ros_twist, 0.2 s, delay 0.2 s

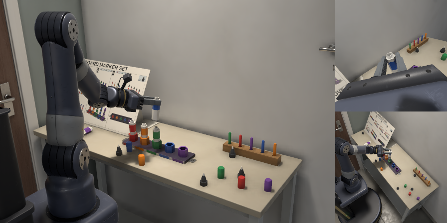R 489 -2 211, 84 -47 -26, -48 -88 3, 27. Base. Camera -555 -839 693, 74 56 -37, 59 -81 -3

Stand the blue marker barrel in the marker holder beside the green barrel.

twist: {linear: {x: 0.005, y: -0.064, z: -0.165}, angular: {x: -0.08, y: -0.22, z: -0.06}}
gripper: {position: 0.001}
cmd_vel: {linear: {x: 0.000, y: 0.000}, angular: {z: 0.00}}
